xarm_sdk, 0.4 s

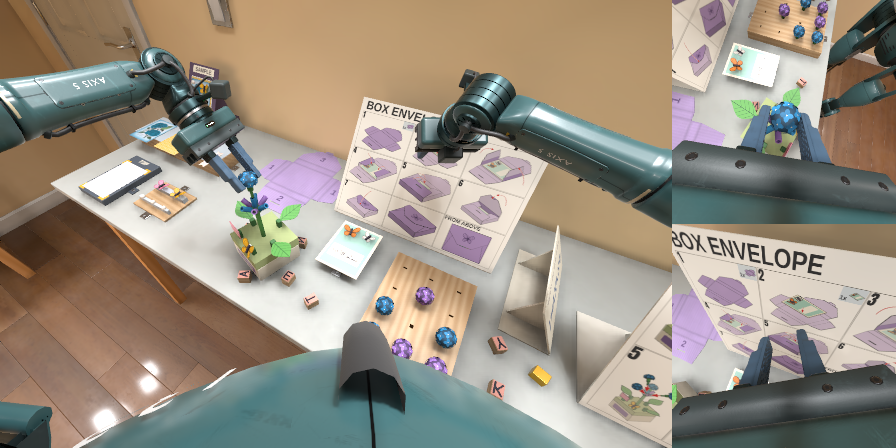R 636 -148 230, 63 5 -78, 8 -100 0, 32. L 514 212 231, -26 -58 -77, -92 40 1, 34. Base. Head 5 48. Camera 108 7 568, 67 6 -74, 9 -100 0
right.set_servo_cartesian([636.1, -147.7, 229.5, -179.6, -39.1, 4.4])
right.set_gripper_position(247)
left.set_servo_cartesian([513.8, 211.5, 231.1, 179.4, -39.8, -113.4])
left.set_gripper_position(265)
base.move(0.0, 0.0, 0.0)
head.move(5.0, 47.5)

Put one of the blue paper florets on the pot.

right.set_servo_cartesian([635.9, -147.7, 229.8, -179.7, -39.1, 4.4])
left.set_servo_cartesian([513.7, 212.5, 211.2, 179.5, -39.7, -113.4])
left.set_gripper_position(252)
